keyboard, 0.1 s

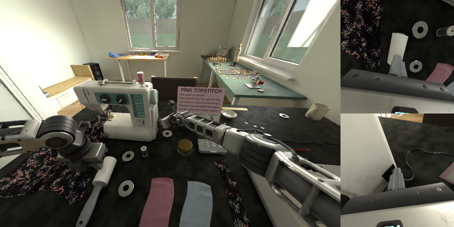R -52 422 538, -56 55 62, 74 0 67, 0. L -262 392 234, 0 98 18, 100 -1 2, 0. Base. Head 6 34. Camera 479, 0 57 82, 100 0 0

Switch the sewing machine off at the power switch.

R> d5 r3 s1
